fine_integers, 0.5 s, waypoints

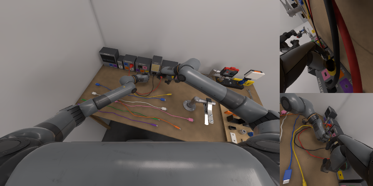R 549 -165 921, 2 6 -100, 71 70 6, 19, tips 17 22 108, 26 71 109, 6 44 75, -13 40 67. L 664 -50 867, 94 -25 -24, 28 95 13, 0, tips 23 -43 122, 24 -54 120, 6 -35 76, -12 -33 68. Base. Head 0 58. Camera 117 -1 1441, 53 0 -85, 0 -100 0
54857,-16539,92094,-12159,-28907,-1020,1852,1744,2207,10761,2612,7052,10927,560,4364,7468,-1312,4037,6658,66434,-5044,86712,3494,17761,-912,0,2314,-4344,12200,2421,-5358,11976,560,-3486,7618,-1244,-3318,6787,0,0,0,-14,10136

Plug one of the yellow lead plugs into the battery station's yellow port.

54967,-16463,92040,-12157,-28899,-998,1859,1753,2204,10762,2585,7119,10923,560,4410,7442,-1324,4063,6612,66545,-5050,86595,3495,17762,-911,33,2451,-4772,12088,2283,-4099,11365,560,-3546,7578,-1265,-3343,6714,26,0,7,-10,10135
